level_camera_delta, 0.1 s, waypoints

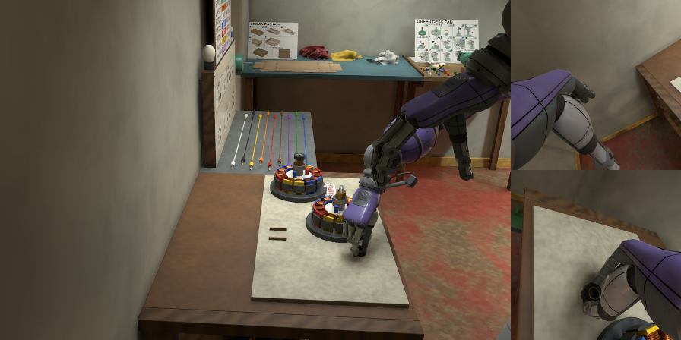R 258 656 1061, 1 100 0, -64 0 -77, 16, tips 15 26 124, 15 69 125, 7 43 68, -10 41 60. L 225 269 628, 0 100 0, 100 0 0, 96, tips 15 12 123, 21 -106 124, 4 -106 125, -13 -107 122. Base. Camera 684, 0 39 92, 100 -1 0

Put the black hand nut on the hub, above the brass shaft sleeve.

R500480500500500499486t501511498i501489498m500500496r500501496 L499500501 B500500500
